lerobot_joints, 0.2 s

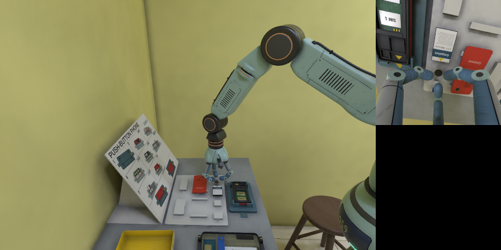R joints 29 42 97 7 35 -14, 437 -257 33, -1 0 -100, 94 -33 -1, 22, tips 0 -19 133, 17 10 132, -17 9 133. Torso joints 268. Base. Camera 449 570 573, 11 -93 -34, -99 -9 -6
{"j1.pos": 28.8, "j2.pos": 41.8, "j3.pos": 96.9, "j4.pos": 6.6, "j5.pos": 34.5, "j6.pos": -14.4, "grip.pos": 16, "thumb_x.pos": 0.0, "thumb_y.pos": -19.4, "thumb_z.pos": 132.6, "index_x.pos": 16.5, "index_y.pos": 9.6, "index_z.pos": 132.4, "middle_x.pos": -16.6, "middle_y.pos": 9.4, "middle_z.pos": 132.5, "t1.pos": 267.7, "forward.pos": 0.0, "left.pos": 0.0, "turn_left.pos": 0.0}

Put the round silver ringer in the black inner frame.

{"j1.pos": 28.6, "j2.pos": 43.2, "j3.pos": 96.5, "j4.pos": 6.7, "j5.pos": 33.4, "j6.pos": -14.4, "grip.pos": 16, "thumb_x.pos": 0.0, "thumb_y.pos": -19.4, "thumb_z.pos": 132.7, "index_x.pos": 16.7, "index_y.pos": 9.6, "index_z.pos": 132.3, "middle_x.pos": -17.0, "middle_y.pos": 9.4, "middle_z.pos": 132.5, "t1.pos": 267.7, "forward.pos": 0.0, "left.pos": 0.0, "turn_left.pos": 0.0}
